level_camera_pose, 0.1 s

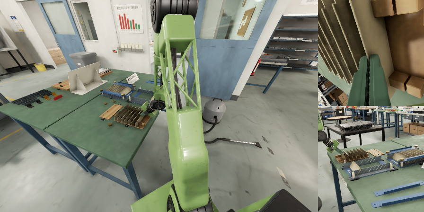R -144 577 640, -62 75 24, 70 67 -27, 1. Base. Camera 628, 0 60 80, 100 0 0
R464644410438575524570567473001 B500500500

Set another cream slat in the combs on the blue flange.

R464640410438574524570567473000
